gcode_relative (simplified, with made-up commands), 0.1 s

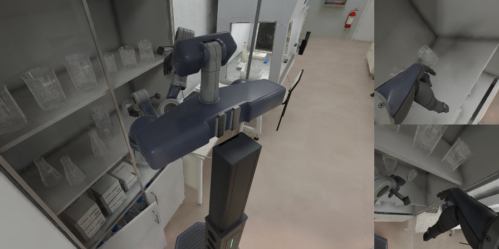R 421 -76 1504, 0 0 -100, 100 0 0, 96, tips 15 -12 123, 21 106 124, 4 106 125, -13 107 122, -28 104 102. L 527 97 1249, 2 3 -100, -100 1 -2, 61, tips 15 5 124, 15 -98 125, 6 -44 75, -10 -40 67, -22 -39 60. Camera -399 364 1934, 66 -42 -62, -56 -83 -4

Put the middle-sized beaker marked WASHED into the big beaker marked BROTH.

T2 G91 G1 X8.3 Y-1.0 Z5.8 A1.5 B-1.2 C-0.8 S44.8
T2 M100 (thumb) 0.1 -4.2 -0.3
T2 M100 (index) 0.0 5.3 -0.4
